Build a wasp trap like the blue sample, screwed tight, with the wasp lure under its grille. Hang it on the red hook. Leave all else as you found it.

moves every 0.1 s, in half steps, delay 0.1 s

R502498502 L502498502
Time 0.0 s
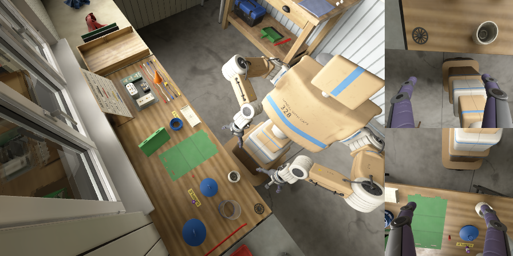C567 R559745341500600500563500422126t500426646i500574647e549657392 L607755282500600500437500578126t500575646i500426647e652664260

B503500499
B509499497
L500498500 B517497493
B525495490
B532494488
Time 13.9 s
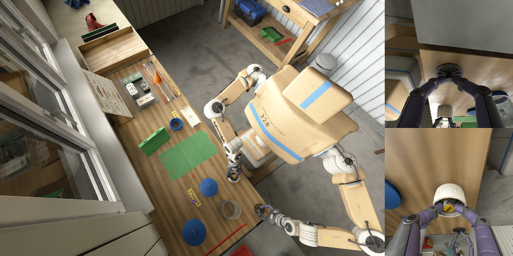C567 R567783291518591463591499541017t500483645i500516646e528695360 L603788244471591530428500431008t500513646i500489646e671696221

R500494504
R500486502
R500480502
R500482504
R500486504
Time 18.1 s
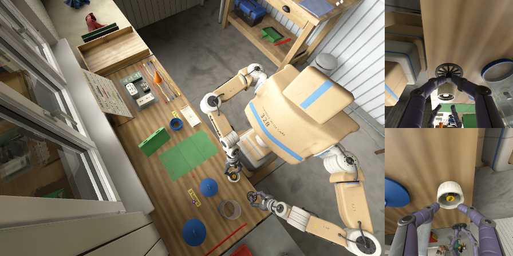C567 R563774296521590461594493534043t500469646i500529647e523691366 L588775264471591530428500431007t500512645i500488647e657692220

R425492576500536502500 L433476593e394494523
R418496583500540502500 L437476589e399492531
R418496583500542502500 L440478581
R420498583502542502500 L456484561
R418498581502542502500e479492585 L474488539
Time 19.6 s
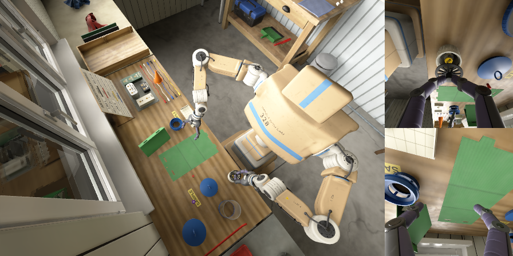C567 R494772361471590469569498428102t500441646i500559647e512686431 L568769291470591530429500430007t500512645i500488647e623690230

R423496574502540502500
R429496568502536502500
R449496550502528502500
R467496534502518502500
R486496516502508502500
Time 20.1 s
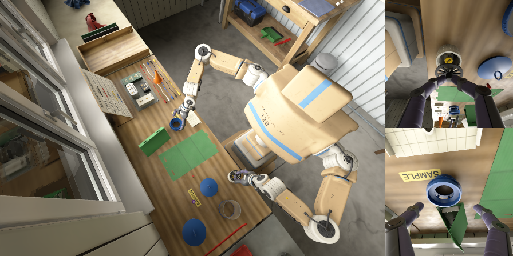C567 R475772378462591481543499410102t500441646i500559647e515686440 L568769291470591530429500430007t500512645i500488647e623690230

R498496504
R502496500
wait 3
R504496498
R506496495
hold
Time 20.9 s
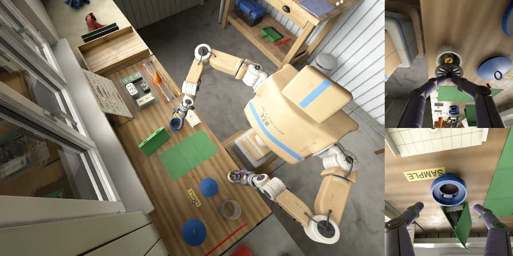C567 R474772379461591482541500409102t500441646i500559647e516686440 L568769291470591530429500430007t500512645i500488647e623690230

hold
hold
R502506502 L502510500
R500516502 L502522498498500502500
R500528502 L500530498494500505500
R500536500t500508500i500495500 L500534500494500505500
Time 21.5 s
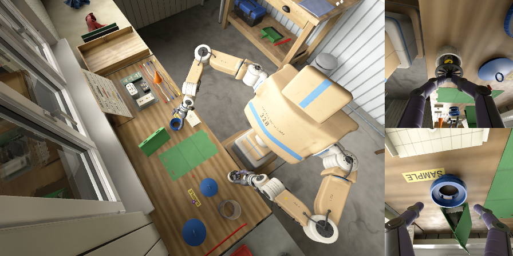C567 R474774379461591483541500409102t500441646i500559647e515687439 L568772290470591530428499430007t500512645i500488647e623692230

R502532500 L502526500
R502520500 L504518500498500502500
R502506500t500501500i500495500 L504508502
Ri500495500 L506502503
Ri500495500 L506500503502500498500
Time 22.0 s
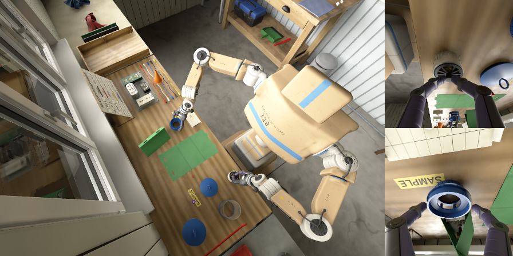C567 R474781379461591483541500409089t500448646i500554647e515691438 L567778290468591527429495430007t500512645i500488647e622697231

Rt500502500i500495500 L504500502506500495500
Rt500503500i500495500 L502502500507500493500
Rt500504500i500495500 L500502498507500493500
Rt500499500i500499500 L500504498506500495500
Rt500504500i500492500 L502504498
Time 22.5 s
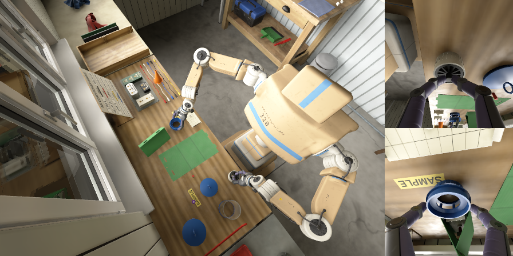C567 R474781380461591482541500409083t500449646i500548647e515691438 L568779291472591531428502430007t500512645i500488647e622698231

Rt500509500i500485499
Rt500512500i500482499 L502500500
Rt500512500
Rt500514500i500482499
Rt500516499i500478498 Lt500493497i500512495
R504488500t500519499i500474497 L502498500t500498499i500504498
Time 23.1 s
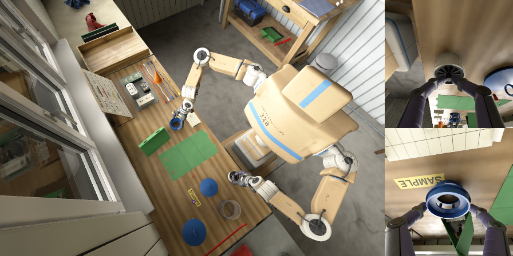C567 R474781380461591482541500409080t500450646i500546647e515691438 L568780291473591532428503430007t500512645i500488646e622698231

R506480495t500519498i500472496 Lt500501500i500499500
R518470484 Lt500503500i500497500
R533466470 L504498500t500505500i500495500
R553468452e482480462 L504496498t500508500i500492500
R570472436e477480438 L504492498t500507501
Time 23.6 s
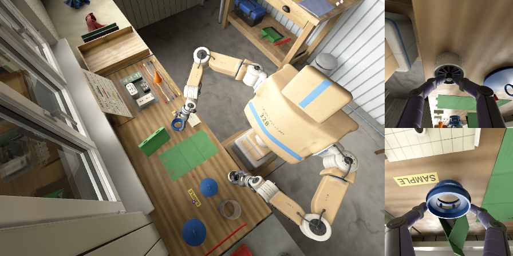C567 R478776375461591482541500409079t500451646i500546647e514689437 L568780291473591532428503430015t500517645i500485647e622698231

R577476428e477482418 L502480500t500503501i500496500
R581480425 L504468498500498500500t500505500i500494500
R583482425500494500500 L511460487500488500500t500516500i500483500
R583482425500484500500 L521460472500476500500t500528500i500472500
R583484425500470498500 L535470450498458502500t500535500i500464500e549474473
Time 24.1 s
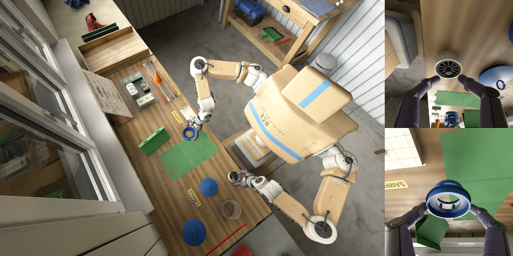C567 R499770355461590481544500410079t500451646i500546647e509684416 L569773289471591530433503426043t500531646i500471647e624694230

R583488423500458498500 L549484431498442502500t500529500i500470500
R581490425500450500500e504496439 L553492428498436500500i500481499
R581492427500446500500e506496445 L549496431498438500500t500508499
R581492427500444500500 L537498446498452500500
R581492427500444498500 L525500465498470500500
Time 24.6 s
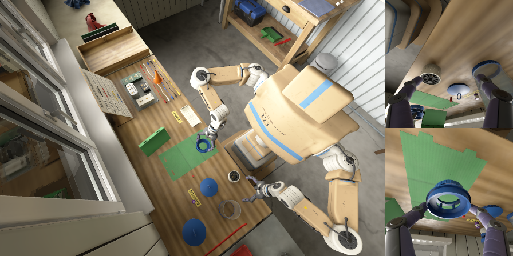C567 R522768334473591467578501437079t500451646i500546647e510682396 L581770270458590510480501402111t500565646i500437647e640690223

R577492428500444498500 L510498485498486498500t500499500
R579492425498444498500 Lt500499500
R581492427498444500500
R579490427500444500500e522500441
R577490428500444500500e526500443
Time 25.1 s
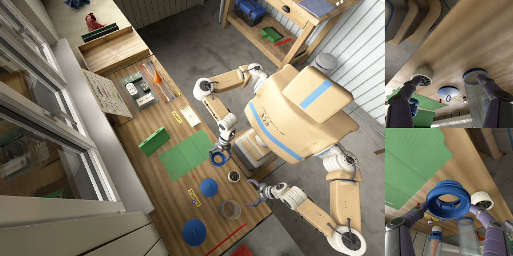C567 R544767313494591459599500486079t500451646i500546647e514684382 L583770266458591505490500401111t500564646i500437647e643690222

R577490428498444500500e530500443
R573492432498448498500
R568492437498452498500
R551492452498464500500
R531494473498478500500
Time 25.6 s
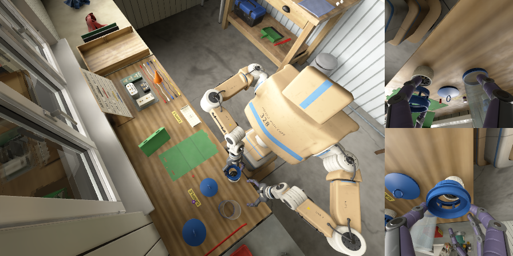C567 R564765294515591461594500534079t500451646i500546647e524684365 L583770266458591505489500401111t500564646i500437647e643690222

R515496488
R504498500500498500500
hold
hold
L502498502
hold
